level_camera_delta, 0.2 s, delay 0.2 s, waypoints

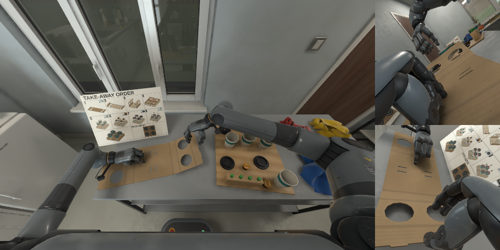R 36 535 363, -4 98 -19, -96 2 29, 40, tips 17 18 123, 26 75 124, 6 76 124, -15 75 121. L -245 642 306, 63 76 14, -74 65 -18, 0, tips 23 -44 81, 23 -47 124, 6 -44 75, -13 -40 67. Base. Head 0 49. Camera 654, 0 75 66, 100 0 0

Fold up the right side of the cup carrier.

R511514503512474519501t500499500i500500500m500500501r500500500 L498513499500500502500t501500501i499516492m500500501r500500500 B500500500 E500500
